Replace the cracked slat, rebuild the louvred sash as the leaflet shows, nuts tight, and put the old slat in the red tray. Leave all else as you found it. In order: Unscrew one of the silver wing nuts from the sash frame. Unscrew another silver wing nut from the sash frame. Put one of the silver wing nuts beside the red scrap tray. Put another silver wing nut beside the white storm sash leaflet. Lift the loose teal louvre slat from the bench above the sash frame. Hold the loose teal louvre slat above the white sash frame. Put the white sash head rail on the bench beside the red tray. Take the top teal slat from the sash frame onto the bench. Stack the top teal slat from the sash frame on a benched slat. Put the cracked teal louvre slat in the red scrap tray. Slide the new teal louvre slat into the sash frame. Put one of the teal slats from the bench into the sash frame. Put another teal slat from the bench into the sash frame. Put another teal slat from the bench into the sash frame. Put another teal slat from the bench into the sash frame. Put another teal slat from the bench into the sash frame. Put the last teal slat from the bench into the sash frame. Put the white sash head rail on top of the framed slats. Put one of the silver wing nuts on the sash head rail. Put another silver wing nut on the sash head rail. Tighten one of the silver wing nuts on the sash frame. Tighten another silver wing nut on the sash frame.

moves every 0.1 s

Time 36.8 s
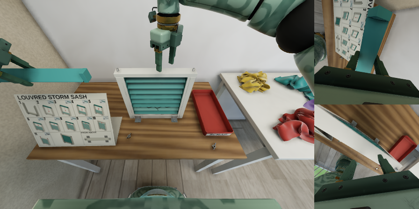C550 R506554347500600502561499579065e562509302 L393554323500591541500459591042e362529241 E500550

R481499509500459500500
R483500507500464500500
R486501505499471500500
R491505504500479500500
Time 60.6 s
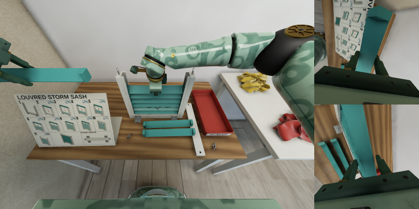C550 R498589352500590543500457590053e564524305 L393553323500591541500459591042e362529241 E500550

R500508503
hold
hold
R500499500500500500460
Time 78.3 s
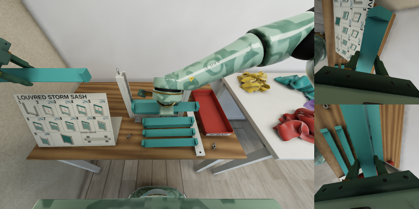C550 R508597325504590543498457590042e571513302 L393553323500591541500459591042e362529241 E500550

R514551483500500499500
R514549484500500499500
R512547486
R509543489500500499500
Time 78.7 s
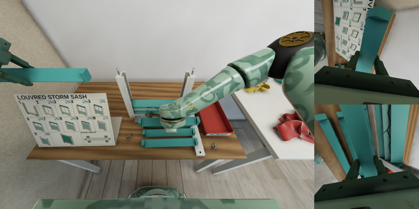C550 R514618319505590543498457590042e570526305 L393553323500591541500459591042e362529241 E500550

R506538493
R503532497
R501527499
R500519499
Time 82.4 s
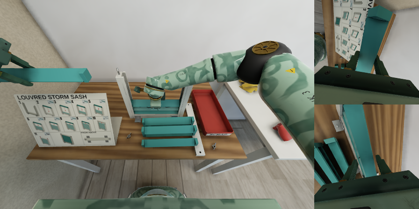C550 R498613351500590543500457590053e559531307 L393553323500591541500459591042e362529241 E500550

R500515507
R500512506
R500507503
R500502501
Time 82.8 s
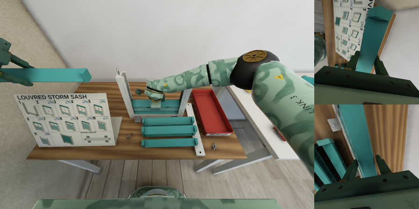C550 R498618353501590543500457590053e557535307 L393553323500591541500459591042e362529241 E500550

hold
R500500499500500500460
R500499499500500500460
R500499499500500500460
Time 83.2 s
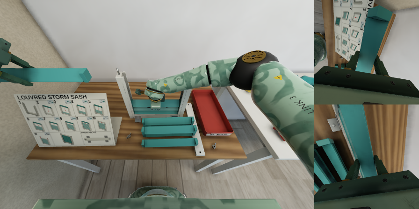C550 R498619353500590543500457590043e557535307 L393553323500591541500459591042e362529241 E500550

R500499500500500500490
R500497500500500500490
R500485499500500500490
R501471499
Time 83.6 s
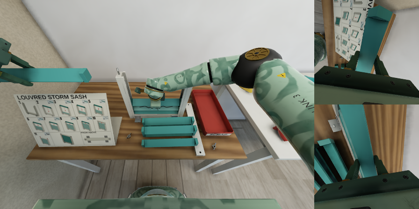C550 R498615353500590543500457590042e558534306 L393553323500591541500459591042e362529241 E500550

R501456500
R500447500
R500442500500500500500
R500443499
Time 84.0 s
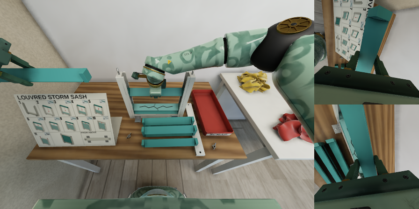C550 R498596353500590543500457590042e561521305 L393553323500591541500459591042e362529241 E500550

R500442499
R500442499
R500442499
R500443498
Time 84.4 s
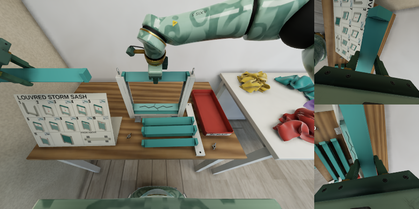C550 R497568353500590543500457590042e562507301 L393553323500591541500459591042e362529241 E500550

R500449489
R501460477
R503483464
R505507455
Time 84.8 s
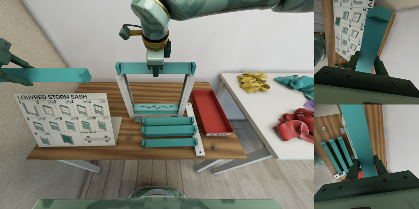C550 R498556342500590543500457590042e565497296 L393553323500591541500459591042e362529241 E500550

R509529458500500499500
R512542467
R513548472499500499500
R513549473499500498500
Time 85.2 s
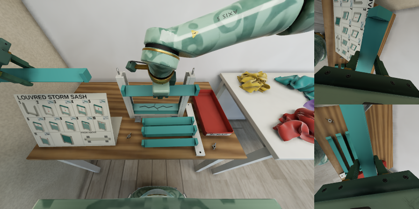C550 R503574328501590543500457590042e570500297 L393553323500591541500459591042e362529241 E500550

R513549473
R513548473500500499500
R514548474500500499500
R514548474500500498500
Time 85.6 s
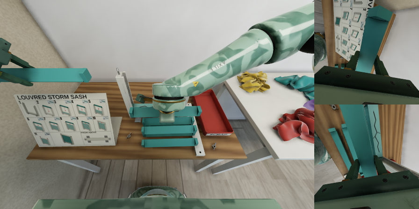C550 R508595317503590543499457590042e569509301 L393553323500591541500459591042e362529241 E500550

R513548474
R513548474500500499500
R512546476500500499500
R511545479
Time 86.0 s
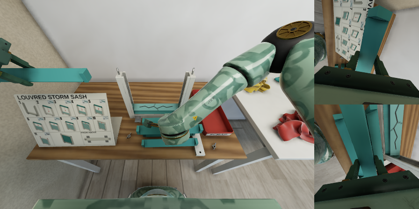C550 R513616307505590543498457590042e565522305 L393553323500591541500459591042e362529241 E500550

R507540485500500499500
R504534492
R502529497
R501525499
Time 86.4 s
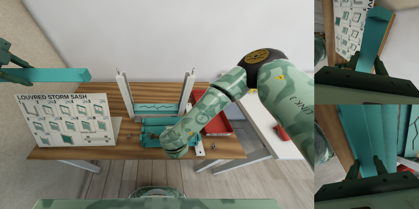C550 R515631304506590543498457590042e561534307 L393553323500591541500459591042e362529241 E500550

R500515499
hold
hold
hold
R501505500
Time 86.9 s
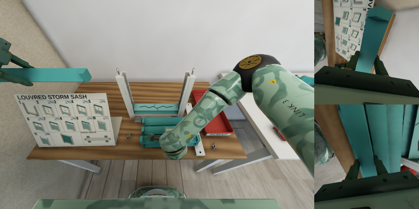C550 R515633304506590543498457590042e560537307 L393553323500591541500459591042e362529241 E500550

R501510500500500500511
R500508500
hold
R501500499
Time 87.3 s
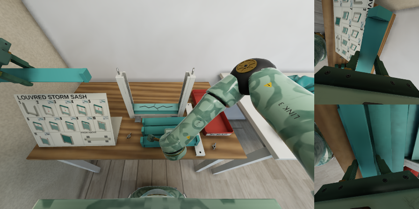C550 R515636304506590543498457590053e560540307 L393553323500591541500459591042e362529241 E500550

hold
hold
hold
R499487494
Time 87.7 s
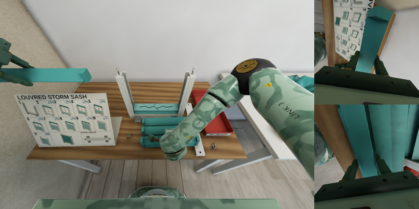C550 R515636304506590543498457590053e560540307 L393553323500591541500459591042e362529241 E500550

R498474490
R493465501500500501500
R489463518
R487464533500500501500
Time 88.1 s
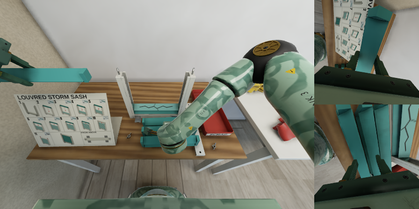C550 R512621307505590543498457590053e561530306 L393553323500591541500459591042e362529241 E500550

R486469542500500501500
R484475548500500502500
R483482550500500502500
R483492551500500502500
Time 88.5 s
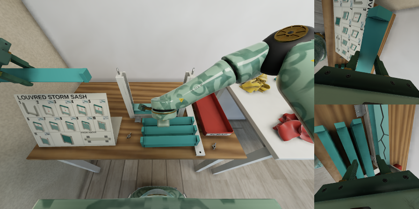C550 R505612327503590543499457590053e565523305 L393553323500591541500459591042e362529241 E500550

R483502551
R483510550500500502500
R485515545
R490519531501499502500
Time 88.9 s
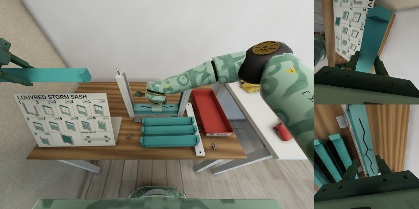C550 R499616347501591542500458591053e559530306 L393553323500591541500459591042e362529241 E500550

R495520516
R498514506
hold
R500501499
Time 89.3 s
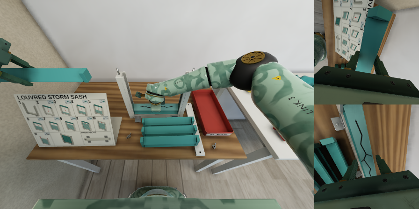C550 R498621350500590543500457590053e557536307 L393553323500591541500459591042e362529241 E500550

hold
hold
hold
R500506502
R500512505
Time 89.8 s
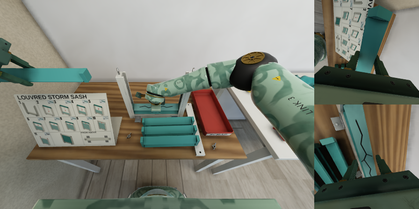C550 R498622351500590543500457590053e557537307 L393553323500591541500459591042e362529241 E500550

R500515507
R500513506500500500460
R501508503500500500460
R501503501500500500490
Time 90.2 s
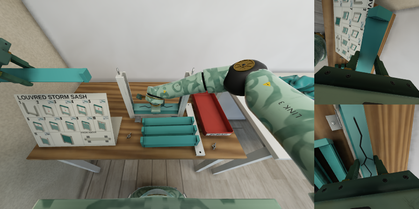C550 R498627353500590543500457590042e556541307 L393553323500591541500459591042e362529241 E500550

R501503501500500500490
R501501501500500500490
R501490501
R500475501
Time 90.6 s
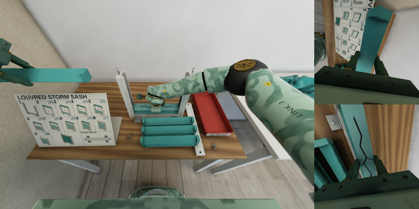C550 R498626353500591542500458591042e556540307 L393553323500591541500459591042e362529241 E500550

R500456501
R500446501
R500442501
R500442501
